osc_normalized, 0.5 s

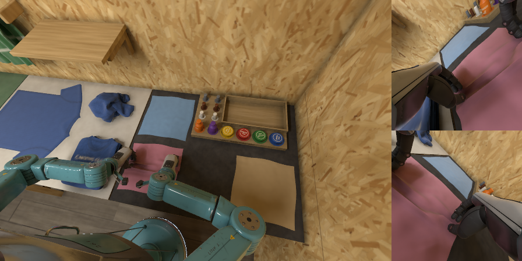R 443 -145 15, 5 0 -100, 100 1 5, 14, tips 16 32 123, 21 60 125, 4 62 125. L 441 50 15, 5 0 -100, -100 -2 -5, 13, tips 16 -31 123, 21 -58 125, 5 -59 125. Base. Camera 248 -334 781, 46 14 -88, 19 -98 -6

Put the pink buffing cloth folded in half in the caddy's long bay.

[-0.005, 0.001, 0.022, 0.000, 0.000, 0.000, 0.38, -0.007, -0.028, 0.005, 0.006, 0.062, 0.011, 0.000, 0.046, 0.005, 0.005, 0.006, 0.025, 0.000, 0.000, 0.000, 0.38, -0.003, 0.025, 0.008, 0.000, -0.069, 0.006, 0.000, -0.059, 0.005, 0.000, 0.000, 0.000]
